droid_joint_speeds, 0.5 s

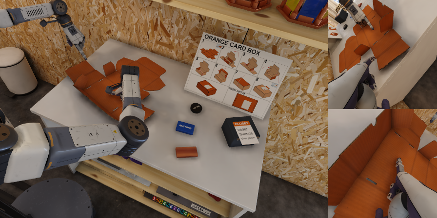R joints 57 14 -72 68 65 -74 -38, 556 -31 -3, -1 -38 -92, 5 92 -38, 72, tips 16 15 107, 25 161 61, 6 43 74, -10 40 66, -21 39 60. L joints 57 50 -56 57 92 -79 -89, 594 424 64, 6 24 -97, -8 97 23, 64, tips 16 -15 107, 27 -145 95, 6 -44 74, -10 -40 66, -22 -39 59. Torso joints 690. Base. Camera 124 -576 823, 52 38 -77, 67 -74 8

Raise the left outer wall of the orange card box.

[0.00, 0.00, 0.00, 0.00, 0.00, 0.00, 0.00, 0.28, 0.000, 0.000, 0.000, 0.002, 0.000, 0.000, 0.000, 0.000, 0.000, 0.000, 0.000, 0.000, 0.000, 0.000, 0.000, -0.15, 0.05, 0.01, -0.11, 0.00, -0.01, -0.18, 0.34, 0.000, 0.000, 0.000, 0.000, 0.001, 0.002, 0.000, 0.000, 0.000, 0.000, 0.000, 0.000, 0.000, 0.000, 0.000, 0.000, 0.000, 0.000, 0.000]
